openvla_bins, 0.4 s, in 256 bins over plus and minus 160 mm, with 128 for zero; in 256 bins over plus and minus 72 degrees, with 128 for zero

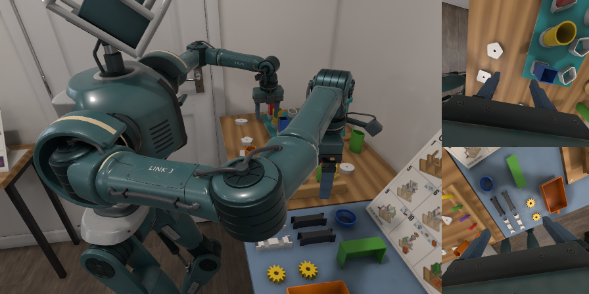R 222 64 639, 7 84 53, -13 54 -83, 110. L 186 -127 1152, 5 78 62, 99 -11 6, 63. Base. Camera 660, -7 -84 -53

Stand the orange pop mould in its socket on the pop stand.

128 128 128 128 128 128 255 92 166 73 136 127 128 147 128 128 128
